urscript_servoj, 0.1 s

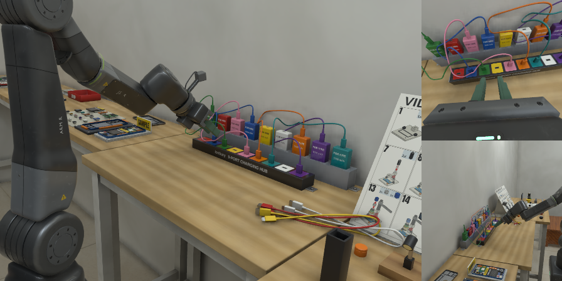R joints -20 11 108 -51 23 65, 568 72 102, 75 -5 -65, -7 -100 -1, 26. Torso joints 226. Base. Camera -130 -672 385, 65 70 -29, 74 -67 4
servoj([-0.3557, 0.1847, 1.8779, -0.8846, 0.4073, 1.1382])
rq_move(195)
set_torso([0.226])
set_base([0.000, 0.000, 0.0000])

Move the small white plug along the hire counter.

servoj([-0.3053, 0.1525, 1.8261, -0.7193, 0.6029, 1.0759])
set_base([0.000, 0.000, 0.0001])
